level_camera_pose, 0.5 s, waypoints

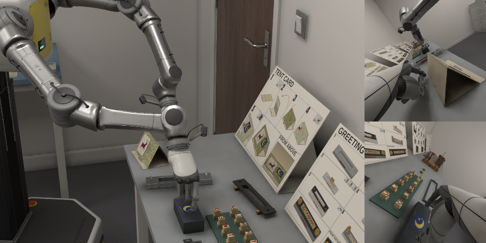R 15 898 1426, 1 100 -2, 22 -2 -98, 44, tips 12 10 132, 16 92 133, 7 47 81, -11 43 71. L -49 958 1868, 0 98 -22, -33 21 92, 0, tips 27 -85 103, 31 -119 131, 5 -44 70, -11 -41 63. Base. Camera 969, 0 42 91, 100 1 0
R504724607501600498522498402044t500500500i500500500m500500500r500500500 L488739717500598478467521592000t500500500i500500500m500500500r500500500 B500500500

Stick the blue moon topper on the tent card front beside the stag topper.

R504726608502600497529497404030t502509491i500491491 Lt500501500
